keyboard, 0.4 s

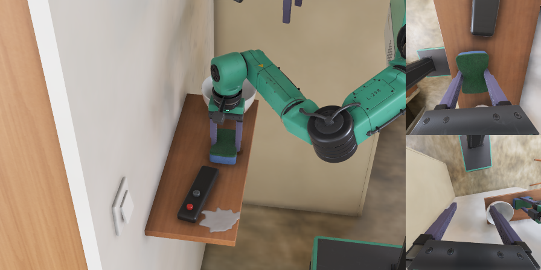R 211 824 1412, 0 100 0, -42 0 -91, 80. L 38 1057 1165, -1 100 0, -99 -1 17, 47. Camera 2027, -1 66 75, 100 2 0

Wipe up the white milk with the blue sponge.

L> d31 s6 x2
